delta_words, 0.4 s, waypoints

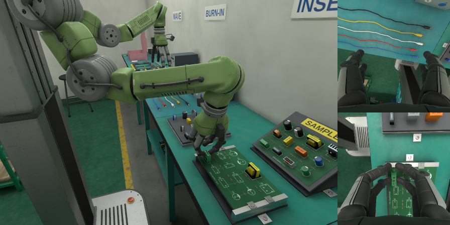R 101 360 472, -8 97 23, 95 0 30, 7, tips 18 -12 147, 18 11 147, -18 12 147, -18 -12 146. L -52 211 1074, -1 100 0, 46 0 -89, 126, tips 18 74 147, 18 -74 147, -18 -74 147, -18 74 147. Base. Camera 1227, -1 44 90, 100 3 0

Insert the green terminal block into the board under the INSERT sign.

R down 6 tipaway 0 open 1t500500500i500500500m500489496r500510496 L right 0 B500500500
